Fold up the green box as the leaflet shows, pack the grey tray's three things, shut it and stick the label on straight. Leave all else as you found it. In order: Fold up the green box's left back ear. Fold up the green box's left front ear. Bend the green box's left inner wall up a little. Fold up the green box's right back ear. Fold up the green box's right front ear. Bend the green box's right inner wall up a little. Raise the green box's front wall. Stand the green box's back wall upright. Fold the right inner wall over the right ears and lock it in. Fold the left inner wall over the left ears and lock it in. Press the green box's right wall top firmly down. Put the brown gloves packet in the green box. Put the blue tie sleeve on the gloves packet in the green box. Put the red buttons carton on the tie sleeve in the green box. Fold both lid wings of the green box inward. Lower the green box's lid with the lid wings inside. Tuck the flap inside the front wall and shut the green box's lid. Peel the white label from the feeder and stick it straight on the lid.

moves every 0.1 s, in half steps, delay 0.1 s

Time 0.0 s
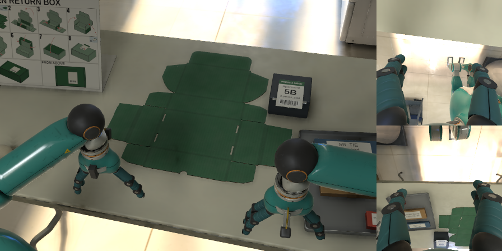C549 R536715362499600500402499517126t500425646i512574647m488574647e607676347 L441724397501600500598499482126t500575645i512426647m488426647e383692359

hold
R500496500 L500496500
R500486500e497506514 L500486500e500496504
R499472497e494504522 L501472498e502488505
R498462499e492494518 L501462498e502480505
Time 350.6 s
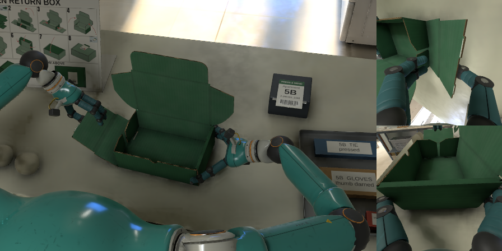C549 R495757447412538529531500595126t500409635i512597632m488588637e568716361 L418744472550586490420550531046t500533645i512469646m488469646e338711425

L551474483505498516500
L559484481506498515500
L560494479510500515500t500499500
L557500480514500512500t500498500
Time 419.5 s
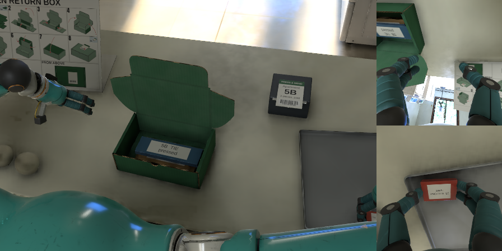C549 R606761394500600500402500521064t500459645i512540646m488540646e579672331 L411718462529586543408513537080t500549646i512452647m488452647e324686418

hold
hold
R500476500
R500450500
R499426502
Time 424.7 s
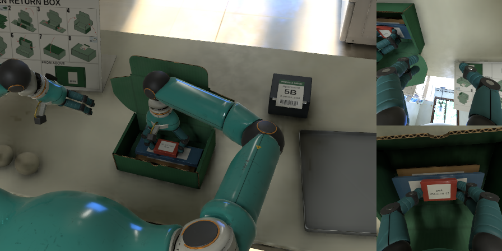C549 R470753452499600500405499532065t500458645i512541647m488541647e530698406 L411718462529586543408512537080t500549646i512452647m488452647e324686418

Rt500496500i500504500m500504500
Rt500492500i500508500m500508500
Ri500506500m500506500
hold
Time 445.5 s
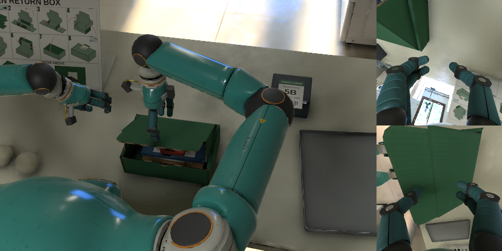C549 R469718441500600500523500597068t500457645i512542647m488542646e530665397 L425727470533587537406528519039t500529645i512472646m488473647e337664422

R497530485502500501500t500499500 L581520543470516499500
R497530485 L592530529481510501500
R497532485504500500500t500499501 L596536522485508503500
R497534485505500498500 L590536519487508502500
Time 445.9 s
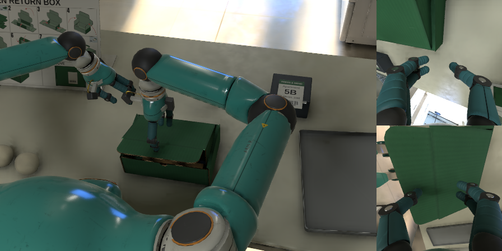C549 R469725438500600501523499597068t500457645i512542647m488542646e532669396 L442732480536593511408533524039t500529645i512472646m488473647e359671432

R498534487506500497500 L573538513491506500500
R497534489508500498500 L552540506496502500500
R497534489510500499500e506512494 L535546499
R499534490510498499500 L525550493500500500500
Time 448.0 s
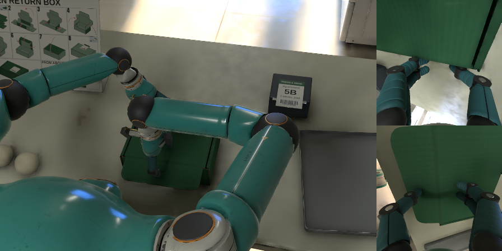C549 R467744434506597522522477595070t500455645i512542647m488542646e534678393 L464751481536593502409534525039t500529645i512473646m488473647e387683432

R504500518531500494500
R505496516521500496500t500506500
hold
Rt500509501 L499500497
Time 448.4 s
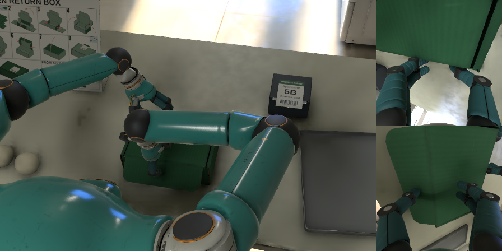C549 R468743436509593537521462590073t500452645i512542647m488542646e534679393 L464751481536593502409534525039t500529645i512472646m488473647e387683432

Li500499501
Rt500510500
R501498498500502500500t500510500
R500494491t500508500i500503500m500503500
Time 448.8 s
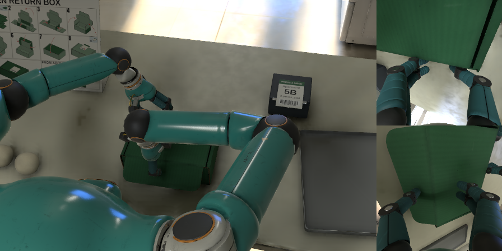C549 R468743436509593537521462590071t500454646i512542647m488542646e534679393 L464751481536593502409534525039t500529645i512472647m488473647e387683432

R500486488497500501500e503486502
R499480486493500501500t500501500i500504500m500504500
R497482477492500502500t500495500i500506500m500506500
R494488469491500504500t500491500 Li500500499
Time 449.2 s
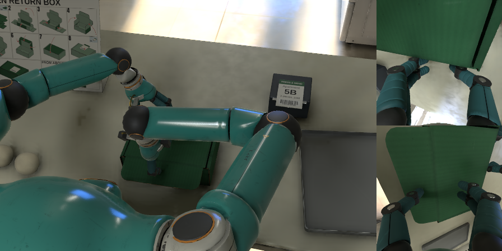C549 R467740433508594532521467592068t500460646i512545647m488545646e535677393 L464751480536593502409534525039t500529645i512472647m488473647e387683432

R494496462489500503500t500491500
R493500459490500501500t500493500
R494500474
R498500492497500501500
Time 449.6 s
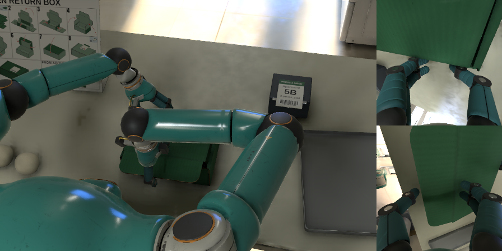C549 R466739425506596526522473594082t500450646i512550647m488549646e536677393 L464751480536593502409534525039t500529645i512472646m488473647e386683432

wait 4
R500502500i500499500
hold
hold
Ri500498500
hold
R500502500498500499500
R503498504487500502500
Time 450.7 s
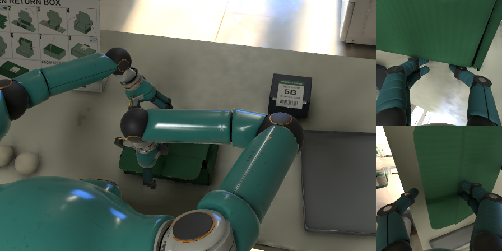C549 R466739424506597525522474594084t500449646i512550647m488550646e536678393 L464751480536593502409534525039t500529645i512472646m488473647e386683432

R502492508478500506500
R503490511475500507500i500499499
R502492513476500505500
R502494513479500504500
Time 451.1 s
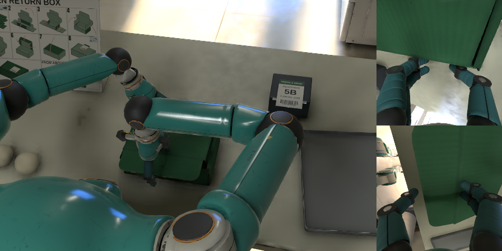C549 R466738425503599512522487597083t500449646i512548646m488550646e535677393 L464751480536593502409534525039t500529645i512472646m488473647e386683432

R502496513484500505500
R502498508490500501500i500501501
hold
Ri500501501
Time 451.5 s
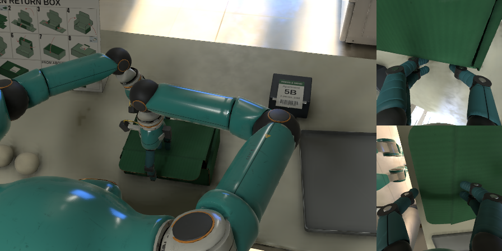C549 R466737427500600500523500597083t500449646i512548646m488550646e534676394 L464751480535593502409534525039t500529645i512472646m488473647e386683432

hold
hold
R502504501504502500500t500501500i500501500
R501504503507500499500
R501504503511500497500
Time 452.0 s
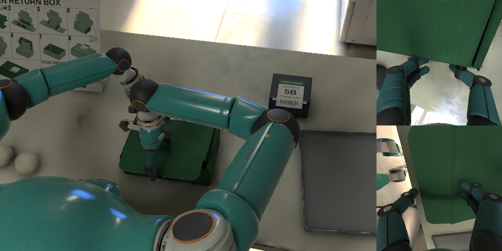C549 R467737428500600502523498597083t500449646i512549647m488550646e534676394 L464751480536593502409534525039t500529645i512472646m488473647e386683432

R501502503514500496500
R501500503516500495500e504492497
R501500503519500495500
R500500504521500496500t500502500
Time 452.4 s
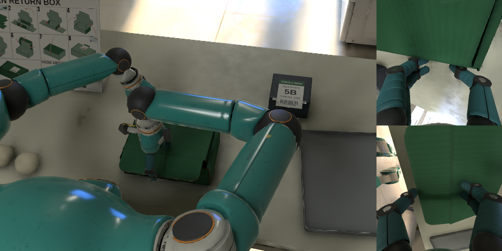C549 R467737428503599511523488597084t500448646i512550647m488550646e535676393 L464751480536593502409534525039t500529645i512472646m488473647e387683432

R500502504521500496500 Li500500501
R502500505521500496500t500504500
R503500506522500494500
R502502508522500494500t500507500
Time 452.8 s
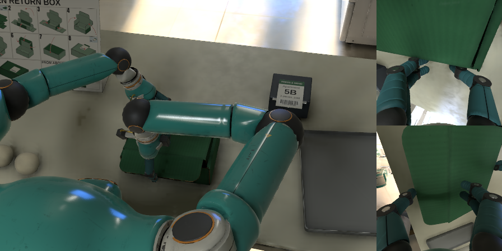C549 R467737429506596526522473594087t500445645i512550647m488550646e535675393 L464751481536593502409534525039t500529645i512472647m488473647e387683432

R503500511523500497500t500508500
R504500514524500495500t500510501
R504500514522502494500t500512501
R502500513515502497500t500514501 Li500499500
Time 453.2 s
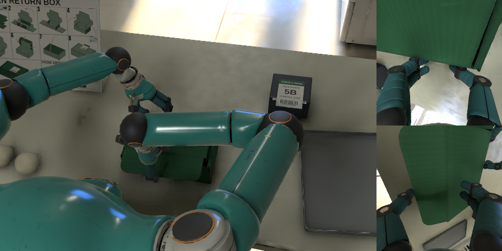C549 R467737430509591541520458588090t500443644i512550647m488550646e535677393 L464751481536593502409534524039t500529645i512473647m488473647e387683432

Rt500516501
Rt500517501 Li500499499
Rt500501500 Li500499499
R499500497498500499500t500494500e498492503
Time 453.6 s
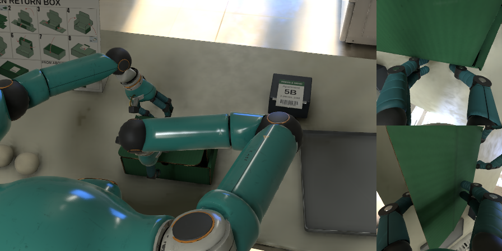C549 R468737432511588547521452585076t500456645i512550647m488550646e535677393 L464751480536593502409534525039t500529645i512473647m488473647e387683432

R496498486492498502500 Li500499500
R493498475485496503500t500495500
R494500474482496504500i500499500
R497500480482498504500
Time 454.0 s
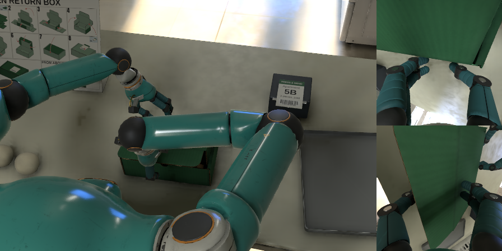C549 R467737429509590542520457588083t500451645i512551646m488550646e535676393 L464751480536593502409534525039t500529645i512472646m488473647e387683432

R500500488476500505500
R500498496472500505500i500498500m500498500
R502498501469500506500
R503498504468500507500
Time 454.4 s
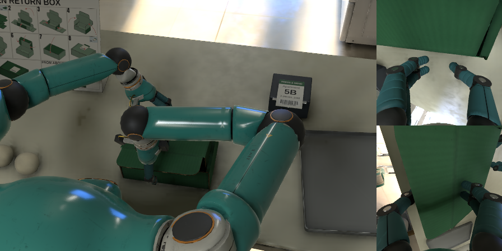C549 R466737426506597526520474594084t500449645i512551646m488551646e536675393 L464751480536593502409534525039t500529645i512472646m488473647e387683432

R503498506471500507500i500498500
R502498508474500506500
R503500511475500507500m500499501
R504502514476500505500t500502500i500499501
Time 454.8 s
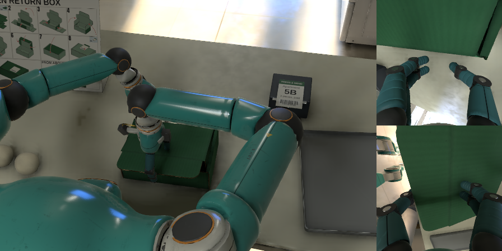C549 R466736426501600504520496598084t500448645i512549646m488549646e535675393 L464751480536593502409534525039t500529645i512472646m488473647e387683432

R506506515
R506508517t500503500
R506510517501502498500t500504500
R506512517504502497500
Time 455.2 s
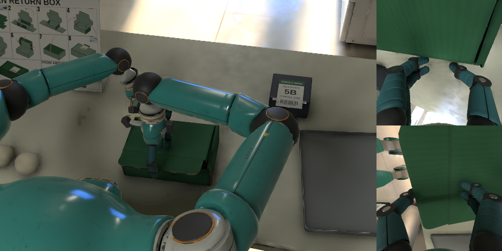C549 R467736429498600494520506598086t500447645i512550647m488550647e533675394 L464751480536593502409534525039t500529645i512472646m488473647e387683432

R504510514504500497500t500505500
hold
Rt500508501
Rt500509501i500501500m500501500
R503502504t500510501 Li500500501
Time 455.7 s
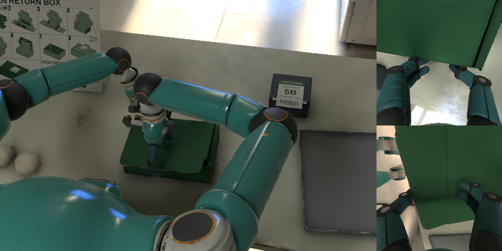C549 R468737431499600496520504598086t500445645i512548647m488548647e533676394 L464751481536593502409534525039t500529645i512472646m488473647e387683432

R499502490502500501500t500511501
R497500477503502499500t500511501i500501500m500501499e511496497
R494500469503502499500e508494498
R494498467
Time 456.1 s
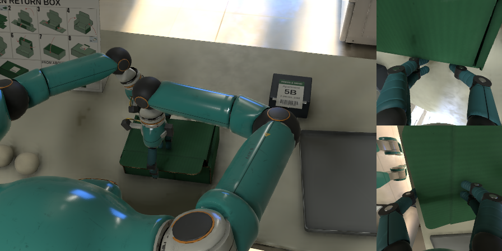C549 R467737428499600498521502598080t500454646i512551647m488550647e534675394 L464751480536593502409534525039t500529645i512472647m488473647e387683432

R495492476490500501500t500501500i500498500m500499500
R498490492477500503500t500496499i500498500 Li500500499
R501488503471500507500t500494499
R501488507471500507500i500497500
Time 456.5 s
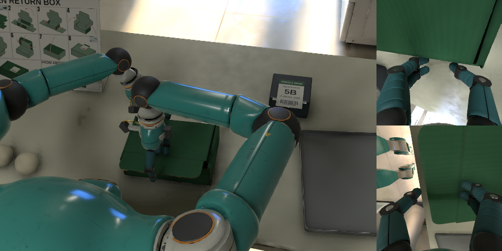C549 R466735424497599488521512597079t500454646i512551646m488549646e534675394 L464751480536593502409534525039t500529645i512473647m488473647e387683432

R503492515480500503500t500496500
R505500524490500501500
R507504532499500502500i500500501
R508506534503500499500i500501500
